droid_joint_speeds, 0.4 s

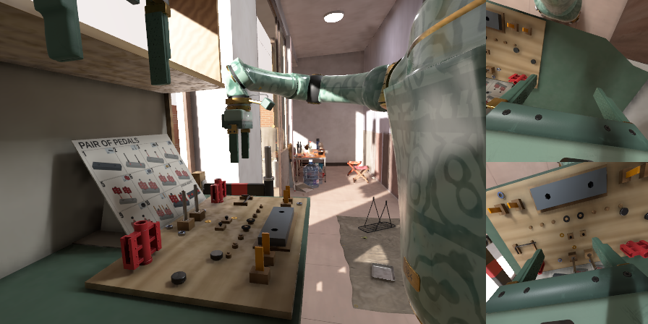R joints 115 58 -95 110 136 -113 90, 475 -284 1001, 2 1 -100, 3 100 1, 93. L joints 135 40 -97 101 162 -124 105, 458 184 1142, 0 0 -100, 0 100 0, 110. Torso joints 266. Base. Camera 299 397 1078, 24 -96 -13, -97 -24 -5

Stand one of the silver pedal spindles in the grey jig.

[-0.24, -0.42, 0.06, -0.85, -0.17, 0.06, -0.46, 0.68, 0.00, 0.00, 0.00, 0.01, 0.00, 0.00, 0.00, 0.00, 0.000, 0.000, 0.000, 0.000]
